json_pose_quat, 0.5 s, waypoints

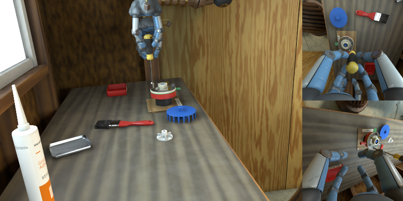R 632 -529 1142, 5 42 -90, 77 56 31, 53, tips 0 -36 178, 37 0 179, 0 36 179, -36 0 179. L 671 -320 1225, 0 0 -100, 77 64 0, 41, tips 0 30 179, 31 0 179, 0 -30 178, -30 0 179. Base. Camera 863 868 1383, -14 -94 -32, -98 18 -9
{"right": {"position": [0.632, -0.529, 1.142], "rotation": [0.070, -0.420, -0.881, -0.207], "gripper": 0.053, "thumb": [0.000, -0.036, 0.178], "index": [0.037, 0.000, 0.179], "middle": [0.000, 0.036, 0.179], "ring": [-0.036, 0.000, 0.179]}, "left": {"position": [0.671, -0.320, 1.225], "rotation": [0.000, 0.424, 0.906, -0.002], "gripper": 0.041, "thumb": [0.000, 0.030, 0.179], "index": [0.031, 0.000, 0.179], "middle": [0.000, -0.030, 0.178], "ring": [-0.030, 0.000, 0.179]}, "base": [0.000, 0.000, 0.000]}

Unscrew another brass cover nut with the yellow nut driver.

{"right": {"position": [0.633, -0.529, 1.142], "rotation": [0.069, -0.420, -0.881, -0.206], "index": [0.036, 0.000, 0.179]}, "left": {"position": [0.671, -0.321, 1.225], "rotation": [0.002, 0.788, 0.615, 0.000], "gripper": 0.035, "thumb": [0.000, 0.026, 0.179], "index": [0.025, 0.000, 0.178], "middle": [0.000, -0.026, 0.178], "ring": [-0.025, 0.000, 0.179]}}
